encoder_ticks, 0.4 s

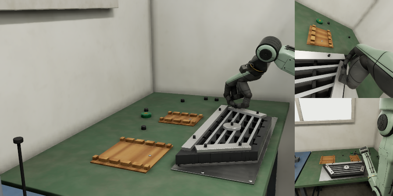R joints 5 -11 128 -23 -88 35, 461 -96 48, 0 0 -100, 71 -71 0, 6, tips 22 38 128, 24 72 131, 8 54 76, -13 52 67. Torso joints 726. Base. Camera 387 1175 417, 31 -92 -25, -95 -31 -4
2100,1924,3507,1785,1051,2449,6,22,38,128,24,72,131,8,54,76,-13,52,67,726,0,0,2048

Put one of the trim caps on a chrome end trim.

2101,1930,3519,1786,1035,2441,11,22,33,129,23,77,131,8,54,78,-13,51,69,726,0,0,2048
